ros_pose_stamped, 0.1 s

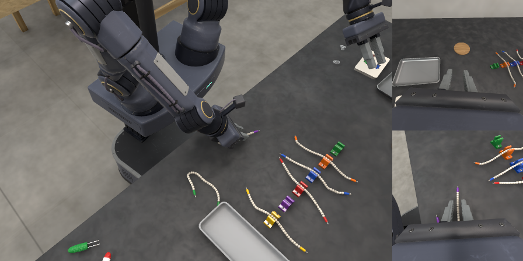R 417 -112 25, 29 59 -76, 90 -44 0, 18. L 617 242 147, 72 -27 -64, -35 -94 0, 27. Camera 640 -595 793, -35 44 -82, 79 61 -1
right_pose: {position: {x: 0.4166, y: -0.1115, z: 0.0251}, orientation: {x: -0.794, y: -0.497, z: -0.296, w: 0.186}}
right_gripper: {position: 0.0178}
left_pose: {position: {x: 0.6169, y: 0.2420, z: 0.1471}, orientation: {x: 0.892, y: -0.164, z: 0.415, w: 0.075}}
left_gripper: {position: 0.0265}

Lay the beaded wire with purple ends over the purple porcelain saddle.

right_pose: {position: {x: 0.4167, y: -0.1108, z: 0.0153}, orientation: {x: -0.794, y: -0.497, z: -0.297, w: 0.185}}
left_pose: {position: {x: 0.6167, y: 0.2418, z: 0.1473}, orientation: {x: 0.892, y: -0.164, z: 0.415, w: 0.074}}
